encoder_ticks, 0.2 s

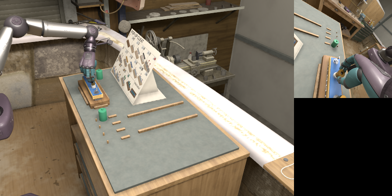R joints -51 61 -56 63 17 97 122, 555 146 125, 0 1 -100, -48 -87 -1, 20, tips 15 29 125, 23 64 125, 6 63 125, -10 43 56, -22 42 51. Torso joints 705. Base. Camera 266 -1140 792, 36 77 -52, 91 -42 0
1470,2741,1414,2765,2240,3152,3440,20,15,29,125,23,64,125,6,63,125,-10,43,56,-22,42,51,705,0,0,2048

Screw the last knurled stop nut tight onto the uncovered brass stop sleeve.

1435,2713,1417,2820,2199,3069,3352,26,15,25,125,23,68,125,6,67,125,-10,43,56,-21,42,51,705,0,0,2048
